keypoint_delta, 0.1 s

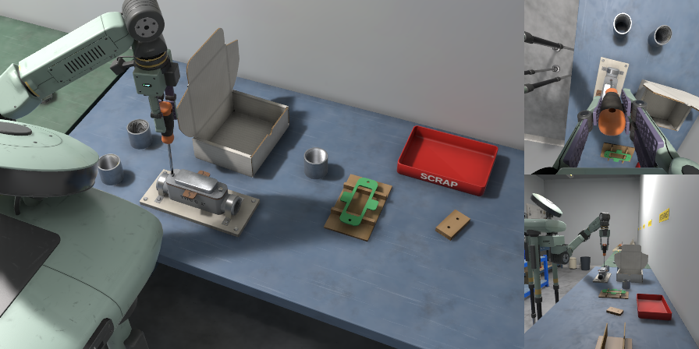R -251 1009 1129, 0 100 0, 21 0 98, 31. Base. Camera 1249, -3 72 69, 100 5 0

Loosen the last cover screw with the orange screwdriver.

R500498500506500530494500470 B500500500
